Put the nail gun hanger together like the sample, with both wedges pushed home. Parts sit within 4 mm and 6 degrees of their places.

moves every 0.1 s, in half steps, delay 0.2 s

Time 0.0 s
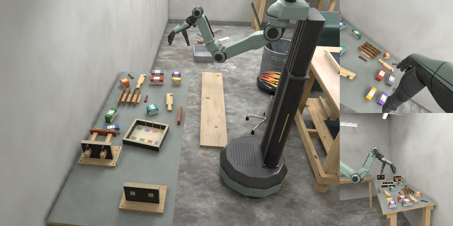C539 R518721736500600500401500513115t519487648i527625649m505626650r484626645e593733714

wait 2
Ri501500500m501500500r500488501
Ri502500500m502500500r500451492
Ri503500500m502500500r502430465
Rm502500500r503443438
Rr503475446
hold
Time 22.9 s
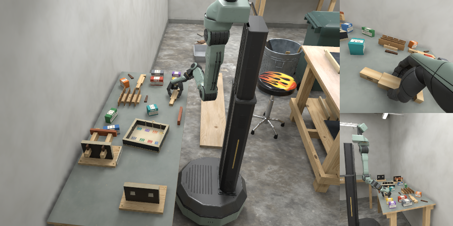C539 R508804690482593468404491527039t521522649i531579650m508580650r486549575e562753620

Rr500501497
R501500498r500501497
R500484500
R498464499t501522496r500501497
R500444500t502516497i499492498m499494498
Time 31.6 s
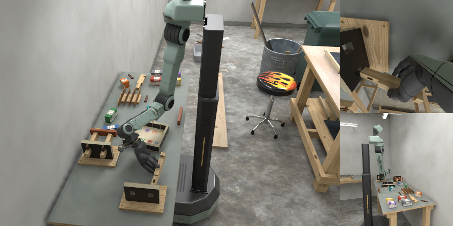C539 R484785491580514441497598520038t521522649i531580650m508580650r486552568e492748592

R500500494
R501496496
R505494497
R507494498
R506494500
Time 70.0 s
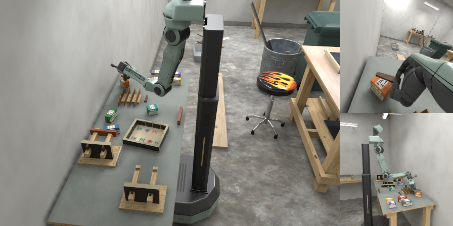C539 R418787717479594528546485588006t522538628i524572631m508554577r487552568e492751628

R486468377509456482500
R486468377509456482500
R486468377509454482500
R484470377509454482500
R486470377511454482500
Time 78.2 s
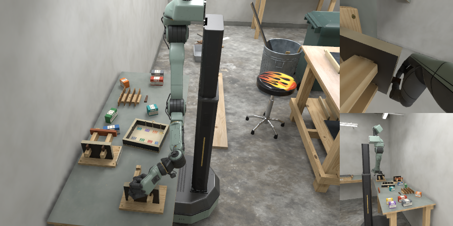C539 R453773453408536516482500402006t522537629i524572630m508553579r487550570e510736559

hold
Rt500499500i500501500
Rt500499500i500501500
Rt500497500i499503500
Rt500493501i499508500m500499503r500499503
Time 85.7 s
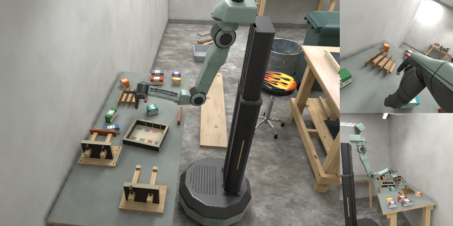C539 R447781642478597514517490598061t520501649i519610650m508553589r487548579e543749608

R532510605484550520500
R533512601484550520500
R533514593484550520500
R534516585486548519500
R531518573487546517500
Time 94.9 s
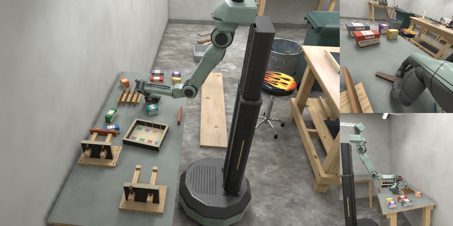C539 R466810678478594527590509543005t523538628i525573630m508552578r487549570e534746621

R502480501494494513500t500501500m500500501r500501501
R502476501493492517500m500500503r500500502
R502470501491492522500r500500503
R501468502491492524500m500500503
R502478501494494515500
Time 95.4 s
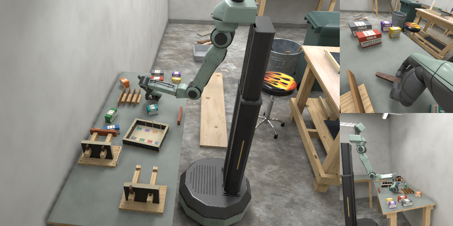C539 R465805678464591520585523547006t522538629i524573630m508553578r487551570e543749619

hold
hold
hold
hold
hold
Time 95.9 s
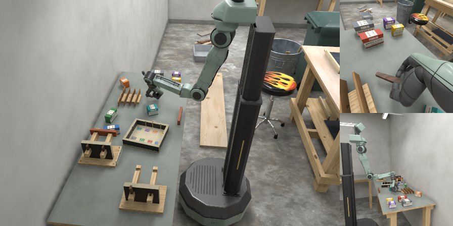C539 R465801678456588515581532549006t522537629i524573630m508553580r487551571e547750619

R495492480501488498500
R488484455501472496500
R482476432503460497500
R479472415504452495500
R476468403502446494500r500499501
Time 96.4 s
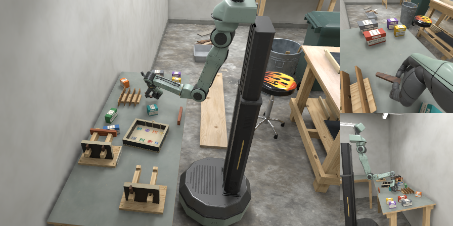C539 R463799671456589510574530560006t522537629i524573630m508553580r487551571e550751616

R477468400502442494500t500503499m500500499r500499500
R476470397502442494500t500504499i500496498m500500498r500500499
R476474395502442492500m500500497r500501497
R479476394502442492500t501505498i501495497
R479478394502442494500i501494497m500501498r500501498
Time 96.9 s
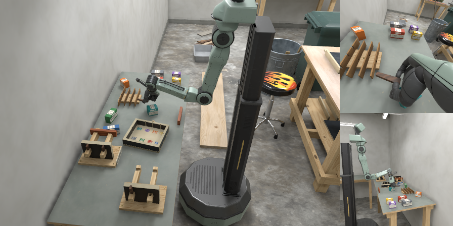C539 R457789640463592489530524592006t522538629i524573630m508553578r487550570e556752610

R479480392502440494500
R480480390502440492500t500505498m500500499r500501499
R480480388504442493500m500500499
R482480389504442495500
R485480387504442495500
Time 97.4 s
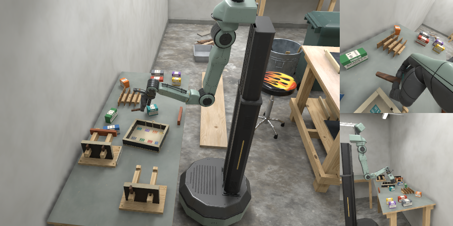C539 R453784612478595477483520597006t523538628i524572630m508554576r487552568e555752607

R485478387506442493500
R485478385508442494500
R488480384508442494500
R490480385510442495500
R492478385512444495500
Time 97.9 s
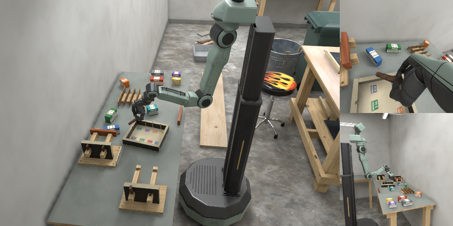C539 R450779581497597477436515575006t522538628i524572630m508554576r487552568e549750600

R494478384514444496500
R496478384515444498500
R498478385517444499500
R500478385517446499500
R500476385518446501500
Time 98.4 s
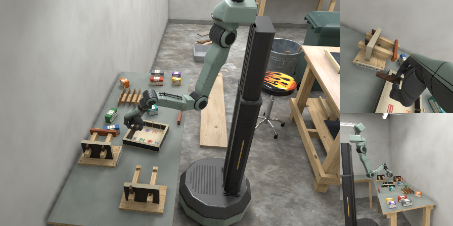C539 R449773550509599494406510533006t522538628i524572630m508554576r487552568e540746588

R502476386518446503500
R506476387517446505500
R508476388519446507500
R509476388518446509500
R509476388518446509500
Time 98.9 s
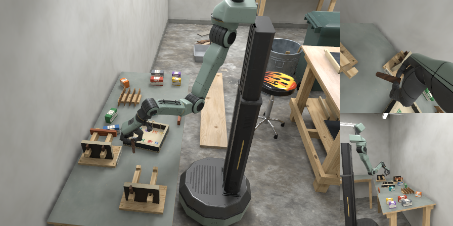C539 R450766519503598517402506483006t522538628i524572630m508554576r487552568e535739572

R511476391518446509500
R513478391518446509500
R514478394516446509500
R515478396516446511500
R516480401517446513500
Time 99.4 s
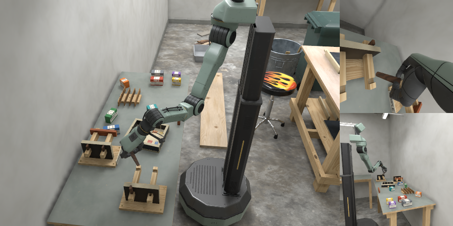C539 R453760489482593533422506437006t522538628i524572630m508554576r487552568e533730557

R518484403517446513500
R518486407518446511500
R517490413518446511500
R516496421517448513500
R519502435515452513500
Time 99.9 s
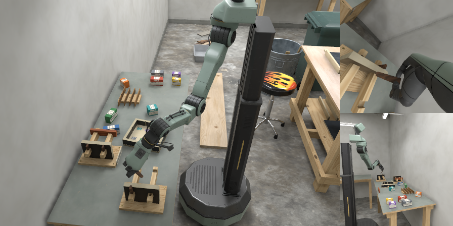C539 R457755462454583532462515409006t522538628i524572630m508554576r487552568e533719544

R516506453512460510500
R513512468508472507500
R515524485505486504500
R516530496t500504499
R510520501t500502500i501496498
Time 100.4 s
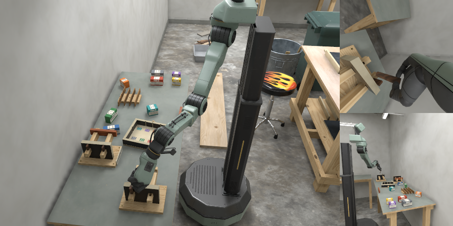C539 R461756448437574523495525403006t522538628i524572630m508554576r487552568e535715539

R502506501498500499500i501497499m500499502r500499502
Rm500499503
R499500502m500499504r500499503
Rr500499502
hold
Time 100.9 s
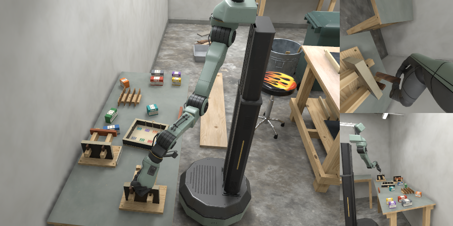C539 R463760447436574522495525403006t522537629i524573630m508553578r487551569e536717539

hold
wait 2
R502508501
R506516500498498499500
R511520499
R511522499
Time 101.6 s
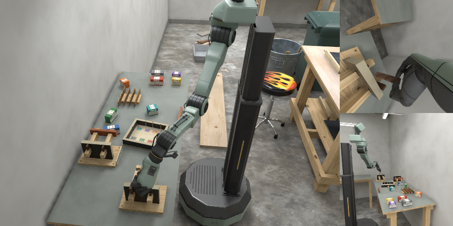C539 R463762447437574521496524403006t522537629i525573630m508553580r487550571e536717540

R513526499
R516528501
R515524500
R510518501
R506512500
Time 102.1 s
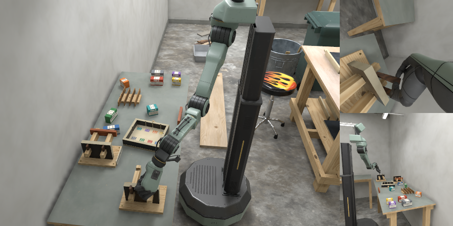C539 R467769447436574521496524403006t522537629i525573630m508553580r487550571e538720541

R504510501
R498508501
R494506500
R496502501501500504500
R499500502502500509500
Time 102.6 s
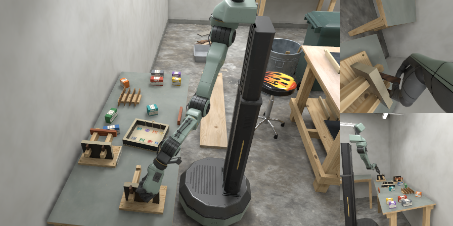C539 R467771447436574521496524403006t522537629i525573630m508553580r487550571e539720541

R506498500501500517500
R513496498503500524500
R520498497504500528500
R520496497503500532500
R521498500501500532500
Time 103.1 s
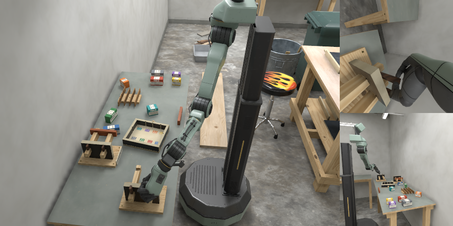C539 R469770447425562523492525404006t522537629i525573630m508553580r487550571e544723542

R520500502499500531500t500504499i500496498
R519502506494500529500t500503499i500497498m500500499r500500499
R518506509486500525500i500496498
R515508513480500519500t501504499m500501498r500501499
R510508515478498512500t501505498i501495497m500501498r500501498
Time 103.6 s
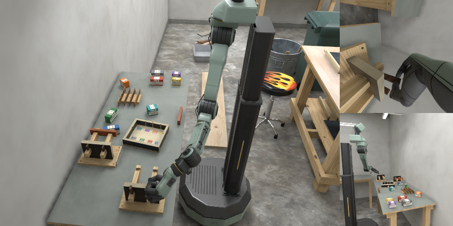C539 R473770448411540521485517403006t522538629i524573630m508553579r487550570e552730547

R506512514479498507500m500501498
R502514513482500505500t501506498i501494497m500500498
R500510506489500503500t500505499i501495498r500501499
Rt500503499i501496498r500500499
R500500500t500502500i500497499m500500502r500499501
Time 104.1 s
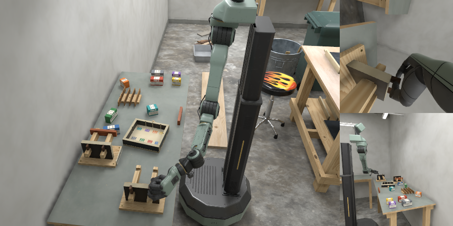C539 R475772451408537513485499401006t523538629i524572630m508554576r487551568e555736555

Rt500502499m500499503r500499502
Rm500499503r500499503
Rt500502499i500498499r500500501
Rt500501500i500499500m500501499r500500499
Rt500499500i500501500m500501498
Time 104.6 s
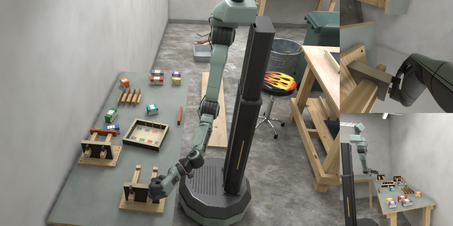C539 R475772451408537513485499401006t522537629i524573631m508553579r487550570e555736555

hold
Rt500499500i500501500
Rt500499500i500501500
Rt500497500i499503500
Rt500494500i499507499m500499503r500499503
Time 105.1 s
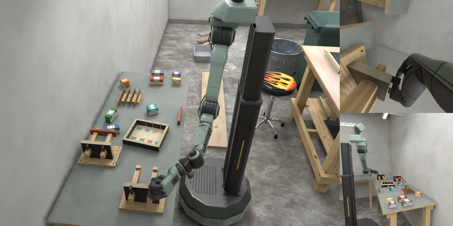C539 R475772451408537513485499401009t522536629i524574631m508554578r487550569e555736555

Rt500495500m500499507r500499506
Rt500498500m500499509r500499507
R499498502m500500507r500499506
R500484500i500501501m500500505r500499504
R500468500r500500503
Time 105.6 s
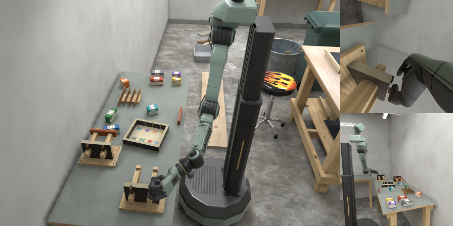C539 R475772451408537513485499401017t522531629i523581630m508552587r487549577e555736555

R500456500
R501450502r500500501
R500450500
R500456500
R500472500
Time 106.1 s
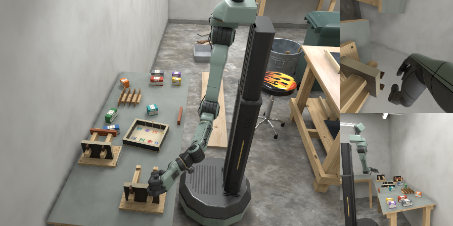C539 R475761451408537513486499401017t522531629i523582631m508552589r487549580e555737556

hold
hold
hold
Rt505502501i499504502m499500502
Rt530517503i499521510m499499518r500499508
Rt552539494i501559504m497534554r498510540
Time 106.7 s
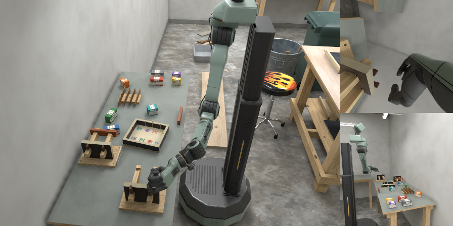C539 R475757451408537513485499401017t523531629i523583631m508552590r487548580e555737556

Rt552559477i509570491m497597551r494560562
Rt525567463i512560476m499620513r491612535
Rt493556464i509526485m501587481r493610492
Rt485533478i505510491
Rt492511491i500498502m500507494
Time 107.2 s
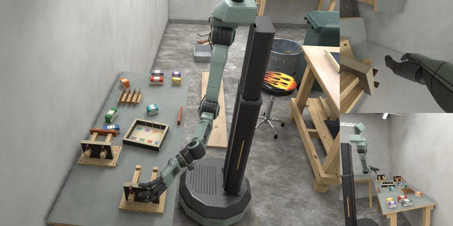C539 R475758451408537513485499401038t582610597i533666621m505669635r478653634e555736556

Rt498491507i493474521m499476514r501493505
Rt493473516i488436533m499420518r503441526
Rt479457515i491407524m501387479r507392502
Rt465449502i498419506m503411448r508397454
Rt467457495i501455496m501461451r506443442
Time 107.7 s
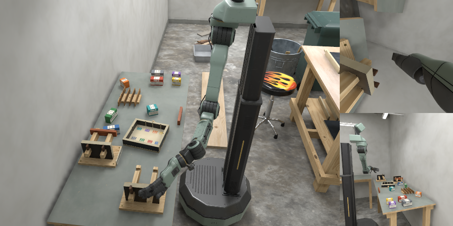C539 R475758451408537513485499401000t557589606i521587654m506571630r483580635e555737556

Rt479476493i501486497
Rt491491494i500497499m501498492
Rt494498495m501500494r500500493
R498500499497500495500
R498498499492498485500t497500498
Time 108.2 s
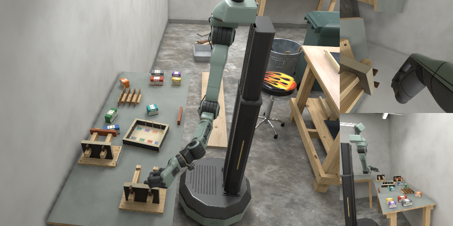C539 R475758451408537513485499401000t530553599i523560650m508552591r487548584e555737556

R498498501485496473500
R496500501478496462500t499500499
R496498501475494457500
R495498503472494454500
R494498505472494452500
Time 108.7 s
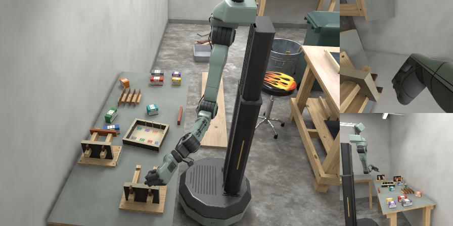C539 R475758450421562502487487402000t527552597i523557649m508553589r487548580e552737558

R494498505473492450500
R494498505475492449500
R494500507477494450500
R494502507480494448500
R493502508482494447500
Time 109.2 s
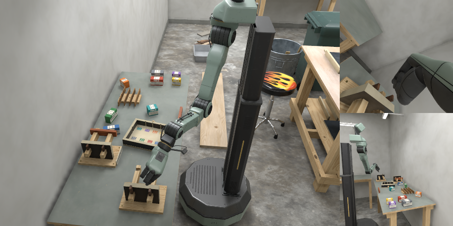C539 R475759450458588480483470406000t527552597i523557649m508553589r487548580e543737563

R495502509483494449500
R496502507486494456500
R496510505490496468500
R499526504496498484500
R502528501499500496500
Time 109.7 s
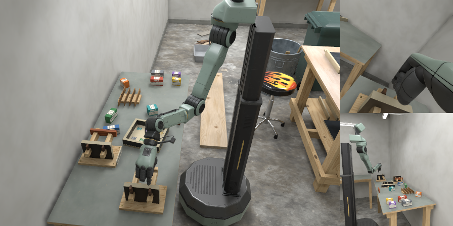C539 R476761452498594466474467409000t527552597i523557649m508553589r487548580e534735564

hold
R500502500
hold
hold
hold
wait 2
